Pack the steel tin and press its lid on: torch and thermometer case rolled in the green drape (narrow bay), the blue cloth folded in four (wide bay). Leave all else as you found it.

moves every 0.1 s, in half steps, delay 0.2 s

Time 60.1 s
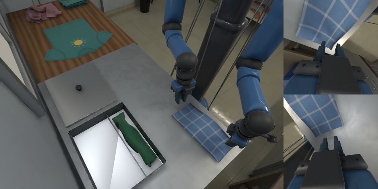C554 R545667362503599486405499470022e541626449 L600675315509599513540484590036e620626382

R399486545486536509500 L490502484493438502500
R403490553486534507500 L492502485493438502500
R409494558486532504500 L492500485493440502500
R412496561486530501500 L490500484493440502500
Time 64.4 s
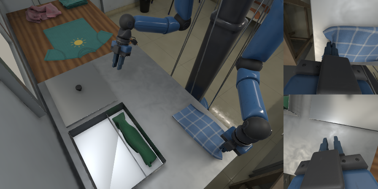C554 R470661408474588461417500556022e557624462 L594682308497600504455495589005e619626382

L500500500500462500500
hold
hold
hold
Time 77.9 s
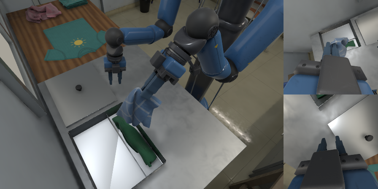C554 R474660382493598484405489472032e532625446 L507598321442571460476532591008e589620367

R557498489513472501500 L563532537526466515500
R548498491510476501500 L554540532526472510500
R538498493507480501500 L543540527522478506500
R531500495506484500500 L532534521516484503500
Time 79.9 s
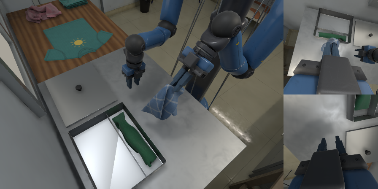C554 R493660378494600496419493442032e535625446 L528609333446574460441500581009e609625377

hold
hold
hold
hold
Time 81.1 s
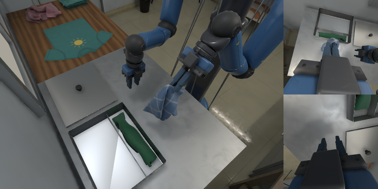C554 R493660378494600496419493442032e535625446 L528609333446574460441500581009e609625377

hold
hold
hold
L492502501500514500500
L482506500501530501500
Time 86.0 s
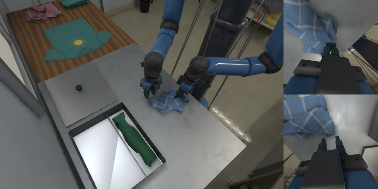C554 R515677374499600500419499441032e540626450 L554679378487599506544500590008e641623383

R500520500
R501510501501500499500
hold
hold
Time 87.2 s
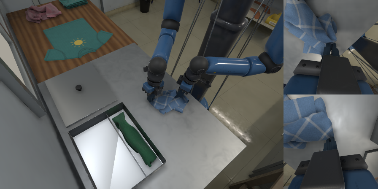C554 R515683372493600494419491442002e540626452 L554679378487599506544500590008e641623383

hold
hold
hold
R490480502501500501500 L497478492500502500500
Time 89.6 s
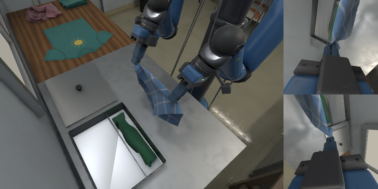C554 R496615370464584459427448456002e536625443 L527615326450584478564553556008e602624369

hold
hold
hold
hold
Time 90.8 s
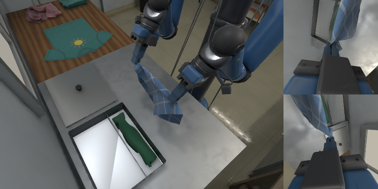C554 R496615370465584459427448456002e536625443 L527615326450584478564552556008e602624369

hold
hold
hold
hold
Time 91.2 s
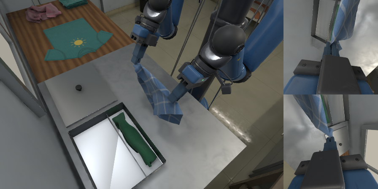C554 R496615370465584459427448456002e536625443 L527615326450584478564552556008e602624369

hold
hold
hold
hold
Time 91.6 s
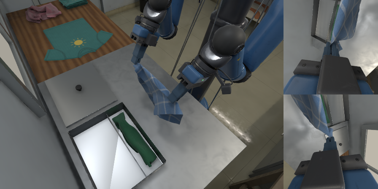C554 R496615370465584459427448456002e536625443 L527615326450584478564552556008e602624369

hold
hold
R499526499504500498500 L499526499501500496500
R496552496507498495500 L496552496502502491500
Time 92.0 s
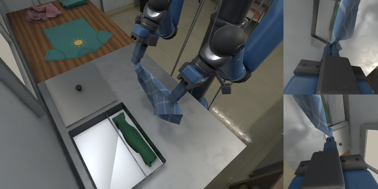C554 R496615370465584459427448456002e536625443 L527615326450584478564552556008e602624369

R494566498508498494500 L494566498504502490500
R497570500509498492500 L499568499505500488500
R513560509509498492500 L513558509503500487500
R531544522509500492500 L530544521504502490500
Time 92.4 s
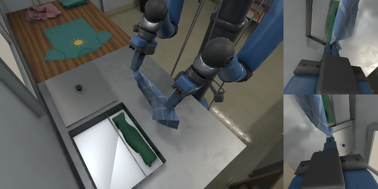C554 R495628369469588465425454452002e538626448 L526628326457588481569546557008e605624372

R540528530509500492500 L540528530505502491500
R545518534508498494500 L546518533505500491500
R547520534507498493500 L547520534504500490500
R547528534508498491500 L546528535504502490500
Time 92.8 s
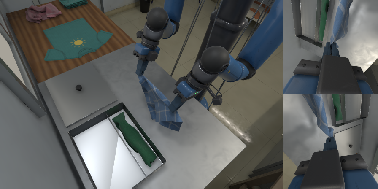C554 R503636375474592471423462449002e541626454 L534636331463592484572539557008e612626376

R547540534509500492500 L545540534505502488500
R546550533509500492500 L544552531506500487500
R542558531511498491500 L544560531505500486500
R542562531511498491500 L543562530503500487500
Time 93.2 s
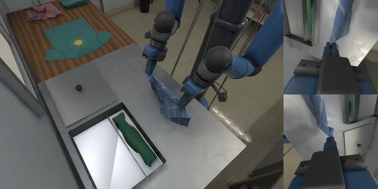C554 R513644382479595476421470446002e544625464 L544644339471595488576530558008e621626382

R543564530511500491500 L540562530505500488500
R541564529511500491500 L540564530505500488500
R541562529511500491500 L541564529503500487500
R540562530511500491500 L541564529503500487500
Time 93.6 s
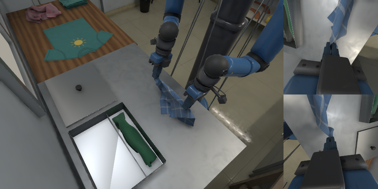C554 R522658389486598484420480444002e545624473 L553658346481598491578521559008e631625388

R540562530509498492500 L540562530505500488500
R541562529509498492500 L540560530505500488500
R536552526509500492500 L536552526504502490500
R527540521508500494500 L528542519502502491500
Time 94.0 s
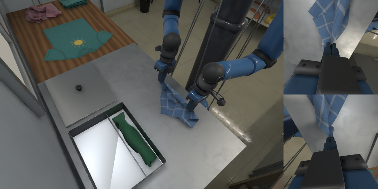C554 R531672395492599492419489442002e544623479 L562672352490599494580511559008e639623391

R515522510 L515522510
hold
R500500500 L500500500
hold
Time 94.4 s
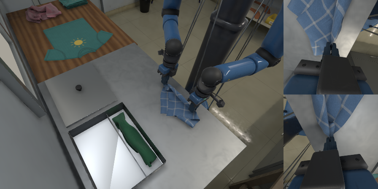C554 R535678398494600496419493442002e543622480 L566678355494600495581508558008e642622392

L500500500500500500519
L500498500
hold
hold
hold
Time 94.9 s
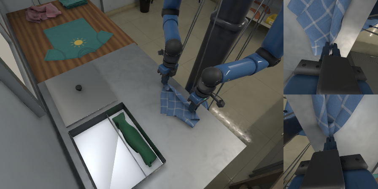C554 R535678398494600496419493442002e543622480 L566678355494600495581508558027e642622392

hold
L500494500
L499474499
L490456499501502499500
L457466500504508496500
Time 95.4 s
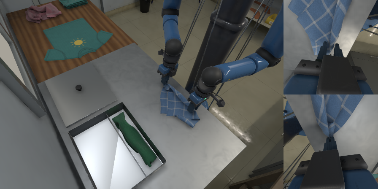C554 R535678398494600496419493442002e543622480 L566676355494600495581508558027e642622392

L424488502504514493500
L404502500504518490500
L399510499505520491500
L399512499505520491500
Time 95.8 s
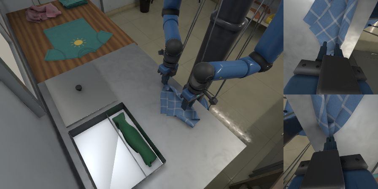C554 R535678398494600496419493442002e543622480 L552672355499600498586502551027e626626384

L404514500505520491500
L425526500504516496500
L452538500503510497500
L479544500
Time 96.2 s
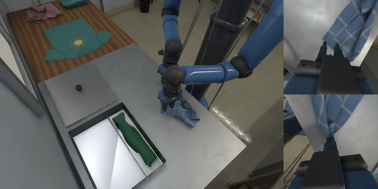C554 R535678398494600496419493442002e543622480 L532676355505600501592495538027e605625377

L494540500
L501524501
hold
L503506500
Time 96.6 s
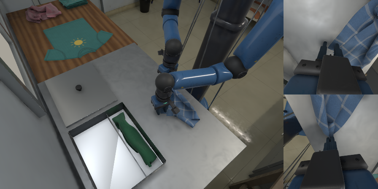C554 R535678398494600496419493442002e543622480 L529683355506600502593494536027e602624376

hold
L503506500501500499473
L506506502
L509506502
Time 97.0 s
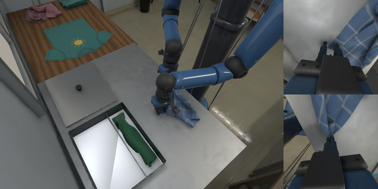C554 R535678398494600496419493442002e543622480 L529683355505600502593494536026e602624376

L513506503
L513504503
L512506505
L512506505
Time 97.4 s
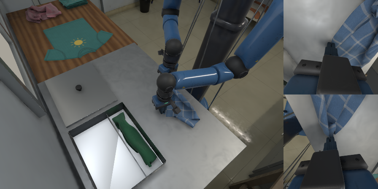C554 R535678398494600496419493442002e543622480 L530683355505600502593494536002e603624376

hold
hold
hold
R485480490 L507480493497496503500
R469460478499500501500 L508454485496494507500
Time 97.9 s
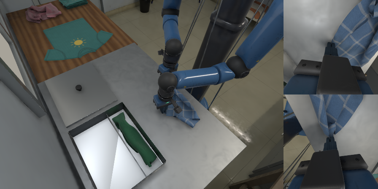C554 R535678398494600496419493442002e543622480 L531683356505600502593494536002e605625377

R458446469 L504434480495492512500
R454440465499500504500 L503424476494490513500
R451434462496500507500 L501420469492490515500
R447430461492500512500 L499418462491490516500
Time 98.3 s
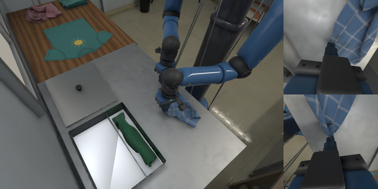C554 R528669393494600495419492442002e544624472 L532672352499600499591502540002e608625377

R444426458490500515500 L496416451488490519500
R441422456487500518500 L492414442486488522500
R439418454486500522500 L489414437486488525500
R439416454484500524500 L489414434485488526500
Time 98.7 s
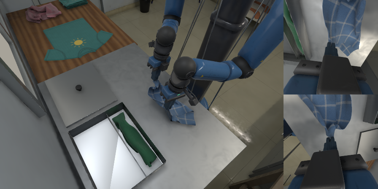C554 R516653384485598488421481443002e543626461 L531654343485598491587517547002e609625376

R441416456484500524500 L490412433483488525500
R442416457483500522500 L492414437483488525500
R448418462483500522500 L492416445484490524500
R458422469486500522500 L493420457486494522500
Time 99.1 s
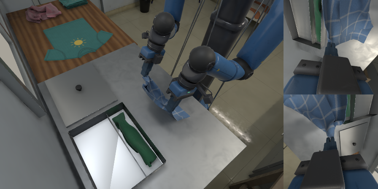C554 R502634374469592477426461446002e539626449 L529634328468592478577539551002e606625373

R469426475487500521500 L492424466484498521500
R476428482486500519500 L494430473486498519500
R481436486487500518500 L494438479488498516500
R484450488491500513500 L496450483491500513500
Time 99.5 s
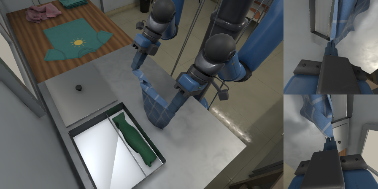C554 R494617368455583467433444451002e537625441 L528617319454582467567557548002e603624370

R490472494493502507500 L498472490493500507500
hold
L500498500
hold
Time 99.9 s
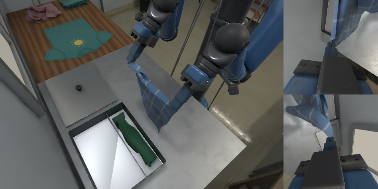C554 R491609366448577462438436455002e536624438 L527608316448576462562564545002e601623369

hold
hold
R500498500
hold
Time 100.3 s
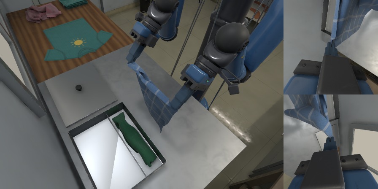C554 R491609366448577462438436456002e536624438 L527608316448576462562564545002e601623369

hold
hold
hold
hold
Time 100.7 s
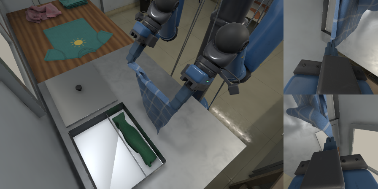C554 R491608366448577462438436455002e536624438 L527608316448577462562564545002e601623369

hold
hold
hold
hold
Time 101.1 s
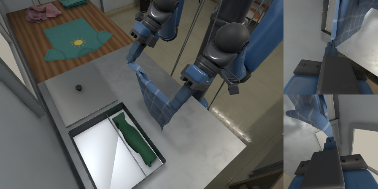C554 R491608366448577462438436455002e536624438 L527608316448577462562564545002e601623369

hold
hold
hold
hold
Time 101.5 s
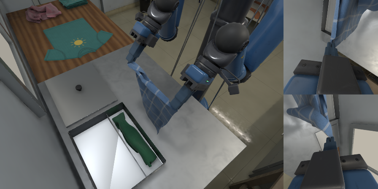C554 R491608366448577462438436455002e536624438 L527608316448577462562564545002e601623369

hold
hold
hold
hold
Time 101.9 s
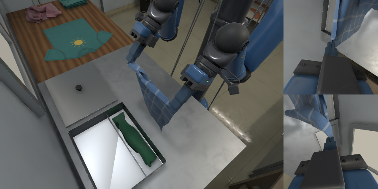C554 R491608366448577462438436455002e536624438 L527608316448577462562564545002e601623369

hold
R500500500500498503500
R499500501499488510500
R497498500498474517500
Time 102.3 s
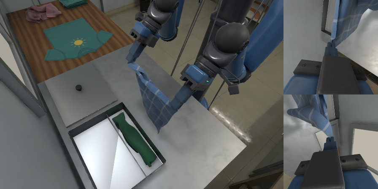C554 R491608366448577462438436455002e536624438 L527608316448577462562564545002e601623369

R497498500499462526500
R497500500496454531500
R497498500495452536500
R499498501495450536500
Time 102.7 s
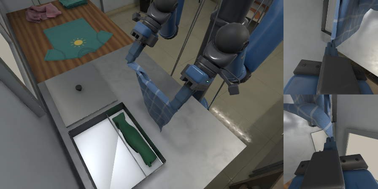C554 R490608365447568450460428444002e539626450 L527608316448577462562564545002e601623369

R499498501495450536500
R499500501495450536500
R500500500497450537500
R501500501498450536500
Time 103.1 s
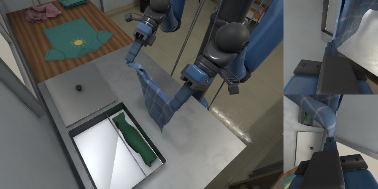C554 R490608365454553429503421439002e547625466 L527608316448577462562564545002e601623369

R503500503496452534500
R502500504496454534500
R502500504497462527500
R500500503500472518500
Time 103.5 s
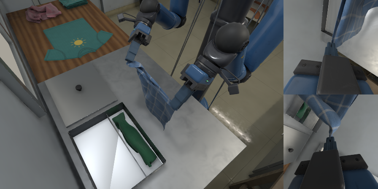C554 R490608366471540413545425450002e553624469 L527608316448577462562564545002e601623369

R500500503501486511500
hold
R500502503
hold
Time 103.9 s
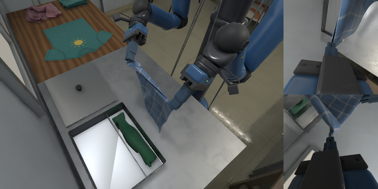C554 R491608366481536409561431460002e554624467 L527608317448577462562564545002e601623369

hold
hold
hold
hold
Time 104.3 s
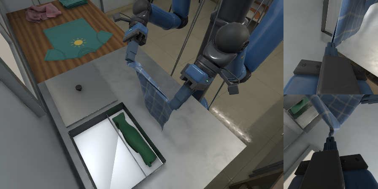C554 R491608366481536409561431460002e554624467 L527608317448577462562564545002e601623369

hold
hold
hold
hold
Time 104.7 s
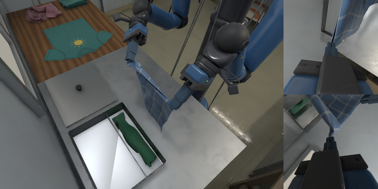C554 R491608366481536409561431460002e554624467 L527608317448577462562564545002e601623369

hold
hold
hold
hold
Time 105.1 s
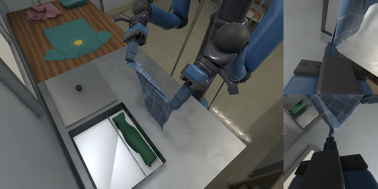C554 R491608366481536409561431460002e554624467 L527608317448577462562564545002e601623369

R489506509504512490500 L493502505
R478510518506528478500 L484508515500500497500
R471512527508540470500 L476512524502500494500
R464514532510550464500 L471512530502498494500
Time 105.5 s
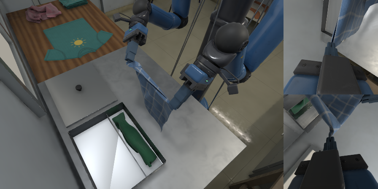C554 R489609367477538410555429456002e554624468 L525609318448577462562564545002e600623369

R462514534510554461500 L468514533504498496500
R464514535510554461500 L468516533504500496500
R467516535510554461500 L468514533504500496500
R468516533510552461500 L468514533502500494500
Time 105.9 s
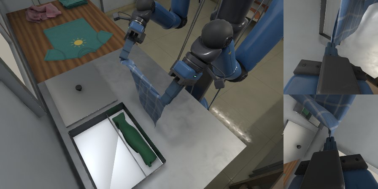C554 R482612374459552425514423438002e551625466 L519612324451580464564560547002e597623370

R468514533510552461500 L468514533502500494500
R470514534510554461500 L468514533504500496500
R472516534510554461500 L468514533504500496500
R475516534509550463500 L470516534504500496500
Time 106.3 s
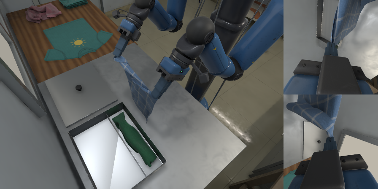C554 R475615381452571448467430436002e542626456 L512615332455582466567557548002e593622372

R489526533511536470500 L482526532507500493500
R506534532510520477500 L502534531508500491500
R525532532508508485500 L525530532508500491500
R540524533506502490500 L540526533508502491500
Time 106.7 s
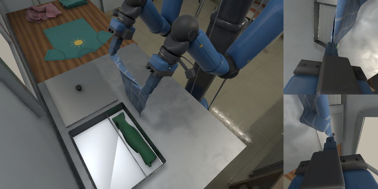C554 R471621388458585469432448448002e535626449 L507620339459586469569551551002e591621373

R549526535508500491500 L549526535508502491500
R552534535509500490500 L550532537506500490500
R550544534508500488500 L549546535506500490500
R549554535508500488500 L549556535508500488500
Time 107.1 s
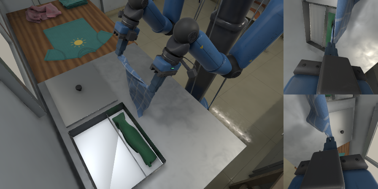C554 R480627396465590475427457447002e542626457 L516627346465590475573544553002e599623376

R549560535506500490500 L549560535508500488500
R549562535506500490500 L549560535509500490500
R549562535508500488500 L549562535509500490500
R549560535508500488500 L549562535508500488500
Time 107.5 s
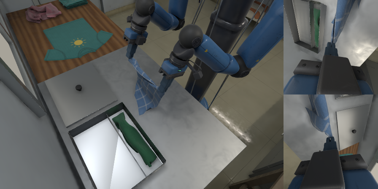C554 R490639404472594480424466445002e553624469 L526639354472594479576534555002e611626379

R549560535506500490500 L547562534506500490500
R549562535506500490500 L547562534508500491500
R549562535508500488500 L548560537509500490500
R549560535509498490500 L549560535509500490500
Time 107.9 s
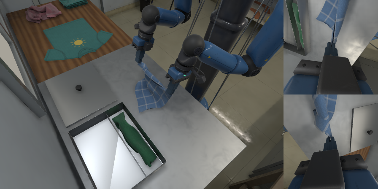C554 R501653412480597485421475444002e562620481 L537653362480597485578525557002e624626381

R547560534508500491500 L547560534508500488500
R547560534506500490500 L547560534506500490500
R547560534508500488500 L547560534508500491500
R547558534508500488500 L546560535508500491500
